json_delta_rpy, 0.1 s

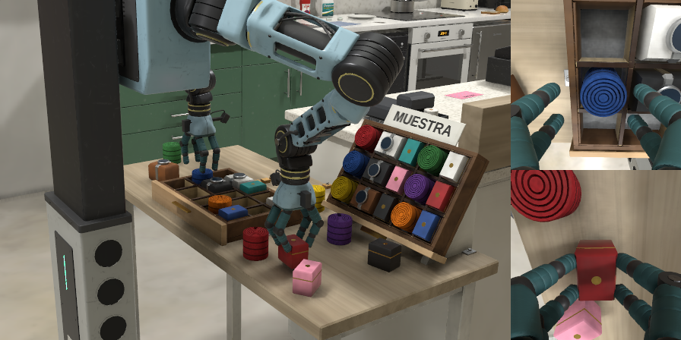R 252 -222 62, 0 0 -100, 100 -10 0, 34, tips 19 -25 130, 19 25 131, -19 25 131, -19 -24 131. L 302 264 93, 0 0 -100, 2 -100 0, 71, tips 18 44 131, 19 -43 131, -19 -43 131, -19 43 131. Base. Camera -555 -1282 662, 53 79 -32, 83 -55 1

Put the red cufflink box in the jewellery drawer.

{"right": {"position": {"x": 1.9, "y": 7.9, "z": 17.4}, "rotation": {"roll": 0.0, "pitch": -0.1, "yaw": -3.4}, "grip": 0.17}, "left": {"position": {"x": -4.8, "y": 23.4, "z": 0.8}, "rotation": {"roll": 0.0, "pitch": 0.0, "yaw": 2.3}, "grip": 0.72}}
